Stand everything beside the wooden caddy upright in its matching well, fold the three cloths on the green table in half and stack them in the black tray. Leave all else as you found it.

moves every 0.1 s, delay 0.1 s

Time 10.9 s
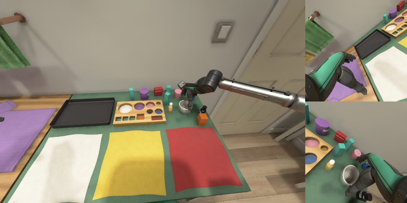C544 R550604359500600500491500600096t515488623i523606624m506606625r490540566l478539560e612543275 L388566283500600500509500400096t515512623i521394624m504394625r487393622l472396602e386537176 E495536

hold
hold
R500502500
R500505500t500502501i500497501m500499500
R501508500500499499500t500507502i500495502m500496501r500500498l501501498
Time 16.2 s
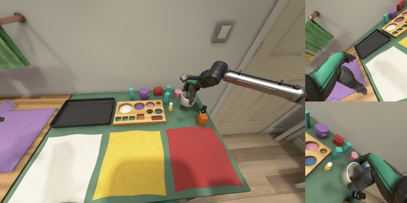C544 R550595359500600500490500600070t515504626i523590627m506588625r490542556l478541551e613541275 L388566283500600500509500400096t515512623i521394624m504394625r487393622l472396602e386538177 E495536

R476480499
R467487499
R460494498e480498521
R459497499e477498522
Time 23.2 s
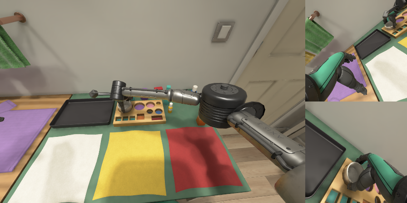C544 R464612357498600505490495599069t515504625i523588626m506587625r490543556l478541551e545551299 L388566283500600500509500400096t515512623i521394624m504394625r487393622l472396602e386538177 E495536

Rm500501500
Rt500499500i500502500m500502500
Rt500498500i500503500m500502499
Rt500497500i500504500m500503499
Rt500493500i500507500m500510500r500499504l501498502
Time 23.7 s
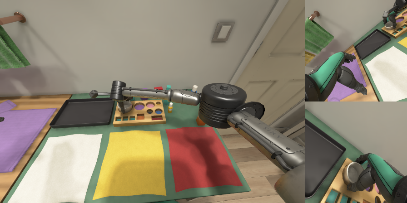C544 R463612357498600505490495599075t516501625i523591627m506590625r490543556l478541551e545551299 L388566283500600500509500400096t515512623i521394624m504394625r487393622l472396602e386538177 E495536

Ri500506499l501498505
Ri500505499r500497504l501498505
Rr500499505
Rt500499500i500502500r500499505
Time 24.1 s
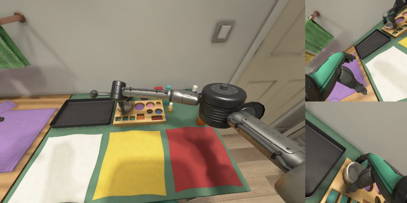C544 R463612357498600505490495599090t515494625i523599626m506600625r490540561l479539556e545551299 L388566283500600500509500400096t515512623i521394624m504394625r487393622l472396602e386538177 E495536

Ri500501500r500500504l500500502
hold
Rr500500501l500500502
Rr500500501l500500502
hold
R500497500
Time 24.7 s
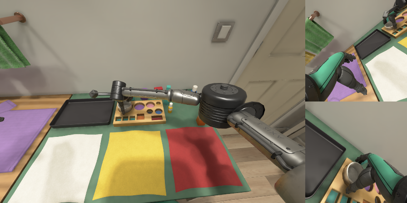C544 R464612358498600505490495599091t515494625i523600626m506600625r490540566l478539559e545551299 L388566283500600500509500400096t515512623i521394624m504394625r487393622l472396602e386538177 E495536

R500494500
R500489500
R501485499
R501478500
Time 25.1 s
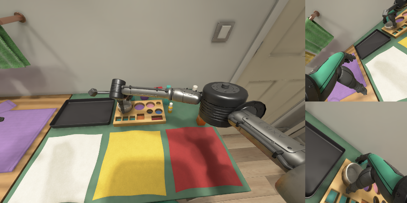C544 R463609357498600505490495599091t515493625i523600626m506600625r490540566l478539559e545550299 L388566283500600500509500400096t515512623i521394624m504394625r487393622l472396602e386538177 E495536

R501473500i500501500
R502470502t500503501i500499500m500497500r500500499
R505471505t500501500m500499500r501500500
R511477512t500502500m500498500r500500499
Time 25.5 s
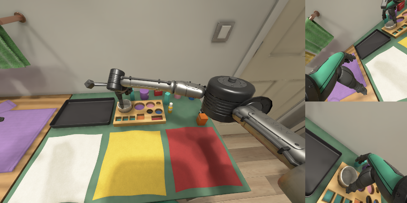C544 R464599358498600505490495599089t515495625i523599626m506598625r490540566l478539559e547546300 L388566283500600500509500400096t515512623i521394624m504394625r487393622l472396602e386538177 E495536

R517486519t500507501i500497500m500497500r500500498l501501498e510490502
R522494523t499501499i500498500m500499500r499500500l501500500
R523498524500501499500t500499500i500499500m500498500
R523500524t500505500i500496500m500495500r500500499l500500499
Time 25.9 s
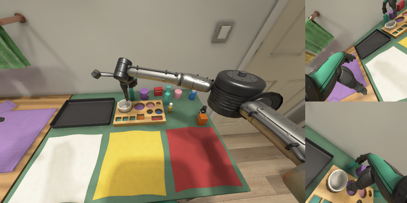C544 R471594365498600505490495599082t515499625i523596626m506596625r490540565l479539559e550543301 L388567283500600500509500400096t515512623i521394624m504394625r487393622l472396602e386538177 E495536

R523499525t500502499i500498499m500498500r500500501l500500501
R523500525t500502500i501500500m500499500r501500500l500501500
R523500524t500506500i500497500m500496500r500501498l500500498
R522501524t500498500i500499500m501500500r500500501l500500501
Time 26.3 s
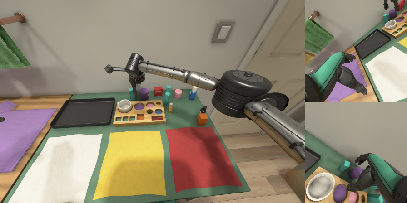C544 R481594376499600505491495599077t515501625i524594626m506593625r490540565l479540559e554543301 L388567283500600500509500400096t515512623i521394624m504394625r487393622l472396602e386538177 E495536

R522504523t500503500i500497500m500498500r499500500l500499500
R518511520t500497499r500500502l500500502
R513516515
R506518509t500505500i500496500m500495500r500500499l501500499
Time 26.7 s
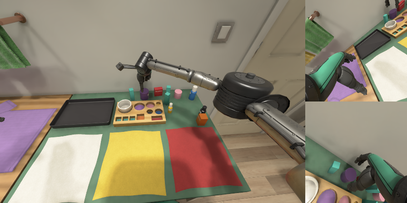C544 R488597384499600505491495599074t515502625i524592626m506591625r490540566l478539559e555544301 L388567283500600500509500400096t515512623i521394624m504394625r487393622l472396602e386538177 E495536

R503516504t500499500i500501500m500499500r500499500l501500500e497504500
R500512501t500507500i500497500m500497500r500500499l500500499
R500506501t500499500i500501500m500502500r500500501l500500501
hold
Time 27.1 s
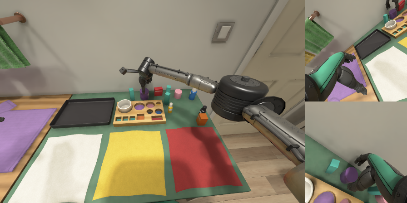C544 R489603386499600505491495599068t515505625i524590626m506589625r490540565l479539559e554546301 L388566283500600500509500400096t515512623i521394624m504394625r487393622l472396602e386538177 E495536

R500501500
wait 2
Rt500498500
R500500500t500500499m500499500
R500502500t500505500i500497500m500496500r500500498l500500498
R500506500t500499500i500501500m500499500r500501500l501500500
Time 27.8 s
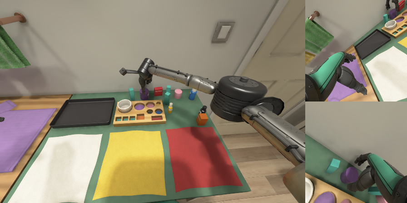C544 R489603386499600505491495599072t515503625i524590626m506590625r490540566l479539560e553546300 L388566283500600500509500400096t515512623i521394624m504394625r487393622l472396602e386538177 E495536

R500509500t500505500i500496500m500497500r500500499l500500499
R500511500t500499500i500500499m500501500r500500501l500500501
R501512500i500499500
R501512500500499499500
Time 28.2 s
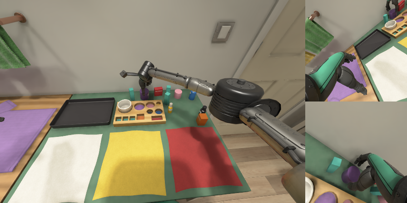C544 R489607386499600505491495599067t515506625i524588625m506588625r490540566l478539559e553548300 L388566283500600500509500400096t515512623i521394624m504394625r487393622l472396602e386538177 E495536

R501511500
R500507500
R500504500
R500502500
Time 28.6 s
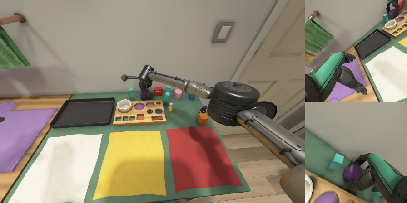C544 R489611386500600505490495599069t515505625i524589626m506589625r490540566l478539560e552550300 L388566283500600500509500400096t515512623i521394624m504394625r487393622l472396602e386538177 E495536

hold
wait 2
Rt500503500i500496500m500495500
hold
Ri500496500m500495500
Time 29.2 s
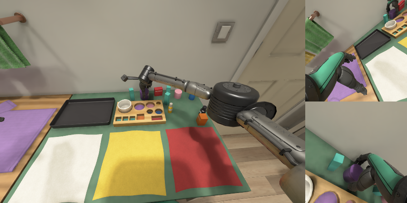C544 R489612386500600505490495599065t515506625i524587626m506586625r490540566l478539560e551550300 L388566283500600500509500400096t515512623i521394624m504394625r487393622l472396602e386538177 E495536

Rt500503500i500496500m500495500
Rt500503500i500496500m500495500
Rt500503500i500495500m500495500
Rt500503500i500495500m500495500
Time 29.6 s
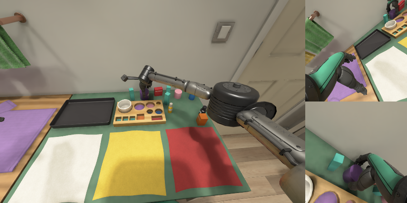C544 R489611386500600505490495599058t515509625i524582626m506581625r490540566l478539560e551550300 L388566283500600500509500400096t515512623i521394624m504394625r487393622l472396602e386538177 E495536

Rt500504500i500495500m501500500
Rt500499500i500495500
Ri500499500m500499500
Rt500508499i499496499m500494499r500500499l501500499
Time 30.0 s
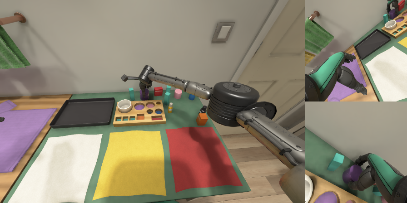C544 R489611386500600505490495599054t515510625i524577626m507580626r490540566l478539560e551550300 L388566283500600500509500400096t515512623i521394624m504394625r487393622l472396602e386538177 E495536

Rt501518498i499493499m499491498r500500497l501500497
Rt501524497i499490498m499489497
Rt501522497r500500497l501500497
Rt501523497i499488498m500487497r500500497l501500497
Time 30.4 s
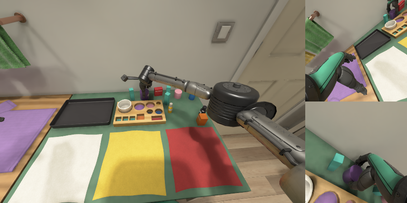C544 R490612386500600505490495599051t515511624i523576625m506578625r490540564l479539557e551550300 L388566283500600500509500400096t515512623i521394624m504394625r487393622l472396602e386538177 E495536

hold
Rr500500497l500500498
Rm500488497r500500497l500500498
hold
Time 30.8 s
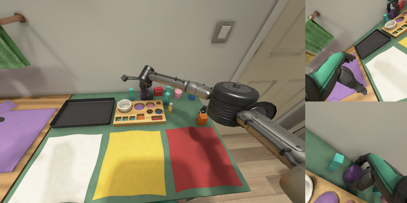C544 R489612386500600505490495599050t515511625i524575625m506577625r490540559l479539554e551550300 L388566283500600500509500400096t515512623i521394624m504394625r487393622l472396602e386538177 E495536

hold
R500497500r500501498l500501499
R500495500
R500491499
R500488499r499501499l500501499
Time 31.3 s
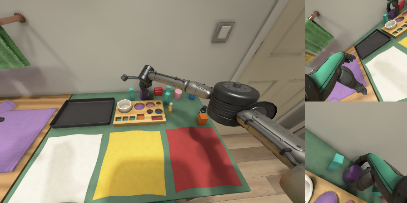C544 R489611386500600505490495599050t515511625i524575625m506577625r491541557l479540552e552550300 L388566283500600500509500400096t515512623i521394624m504394625r487393622l472396602e386538177 E495536

R500483499
R500480498
R499479493t501524496r500502499l500501499
R497482486e513490502
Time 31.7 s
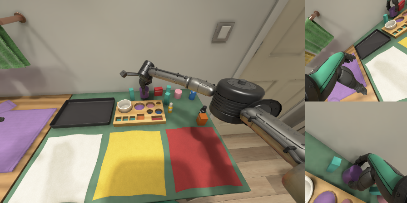C544 R489605385500600505490495599050t515511625i524575625m506577625r490541556l478541551e553548300 L388566283500600500509500400096t515512623i521394624m504394625r487393622l472396602e386538177 E495536

R496488479e515492501
R495494475
R494497473
R494499473500500500500
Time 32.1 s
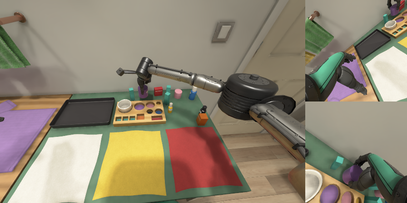C544 R487599377500600506490494599050t515511624i524576625m506577625r490543556l478542551e560545301 L388566283500600500509500400096t515512623i521394624m504394625r487393622l472396602e386538177 E495536

R494499474
R494500474
R495500475
R495501478e505499500
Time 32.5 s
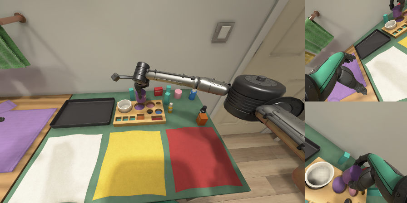C544 R485599368500600506491494599050t515511624i524576625m506577625r490543556l478542551e563546300 L388567283500600500509500400096t515512623i521394624m504394625r487393622l472396602e386538177 E495536

R496503484e503499500
R498506490e501501500
R499507495
R500505498
